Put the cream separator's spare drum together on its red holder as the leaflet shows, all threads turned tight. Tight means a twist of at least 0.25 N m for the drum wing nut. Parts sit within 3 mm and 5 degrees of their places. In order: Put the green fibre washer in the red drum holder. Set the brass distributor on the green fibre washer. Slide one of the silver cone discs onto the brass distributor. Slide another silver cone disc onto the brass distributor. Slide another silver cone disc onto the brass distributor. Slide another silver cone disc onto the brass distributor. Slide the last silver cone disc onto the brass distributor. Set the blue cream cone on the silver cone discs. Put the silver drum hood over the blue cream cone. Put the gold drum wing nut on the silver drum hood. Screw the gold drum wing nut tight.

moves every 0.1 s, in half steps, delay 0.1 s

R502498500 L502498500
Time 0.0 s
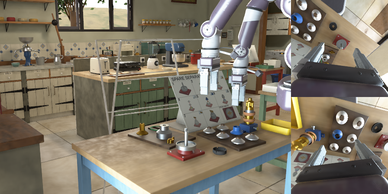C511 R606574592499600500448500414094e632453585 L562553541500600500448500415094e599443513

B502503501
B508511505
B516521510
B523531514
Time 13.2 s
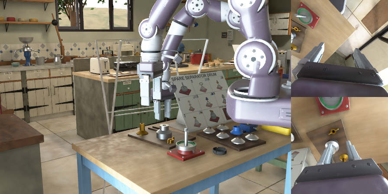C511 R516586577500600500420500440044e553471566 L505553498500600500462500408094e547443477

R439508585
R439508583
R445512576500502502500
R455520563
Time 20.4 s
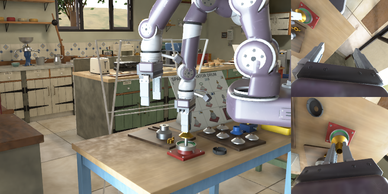C511 R540593545500600500459500409022e556468546 L505553498500600500462500408094e547443477

R502534500
R502524500
R502514500
R502506500
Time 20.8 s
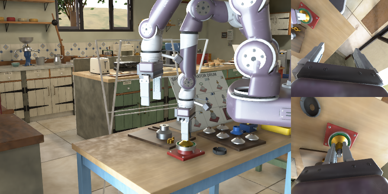C511 R540601545500600500459500409022e551475545 L505553498500600500462500408094e547443477

R502502500500500500516e506506501 Le498502500
hold
hold
hold
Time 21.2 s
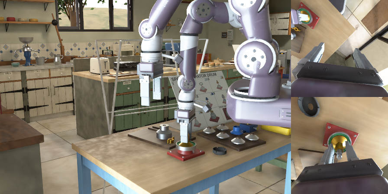C511 R540602545500600500459500409038e552476545 L505553498500600500462500408094e547443477

hold
hold
R504478499
R504452501
R505430505
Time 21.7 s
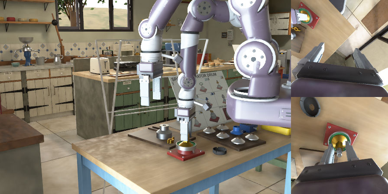C511 R540598545500600500459500409038e553474545 L505553498500600500462500408094e547443477

R511420514500502500540
R531444538500506500500
R551478564500512500500
R562500578500514498500
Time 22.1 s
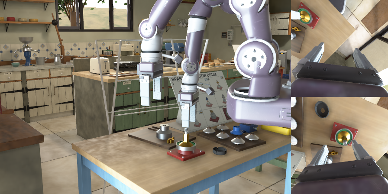C511 R546585553499600500455499411078e564461552 L505553498500600500462500408094e547444477

R565508582500514498500
R565512582502514500500e539508563 Le500498500
R567512581502514500500e554514560 Le500496500
R569512579500512500500e560514556 Le500496500
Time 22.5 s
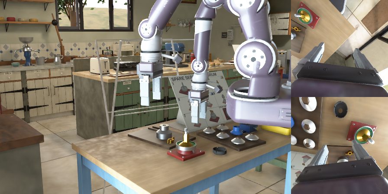C511 R558587568500600500447499415078e569461563 L505553498500600500462500408094e547443477

R565510580500512500500e559514554 Le498498500
R565512582502514500500e546512561
R565512582502514500500e539512563 Le500498500
R562512574502514500500e538512559
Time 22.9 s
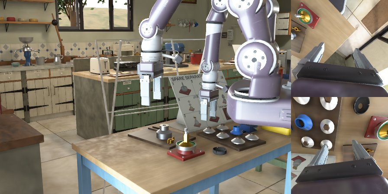C511 R572590586499600499439499421078e582464575 L505553498500600500462500408094e547443477

R556510566502512498500e534512552
R543508548502508498500e525510538 Le502500500
R529504530502506500500
R514502515
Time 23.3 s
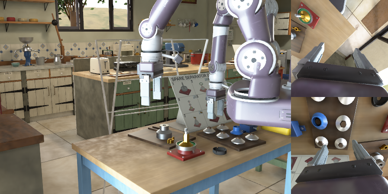C511 R582592599499600499433499426078e590467585 L505553499500600500462500408094e547443477

hold
hold
hold
hold
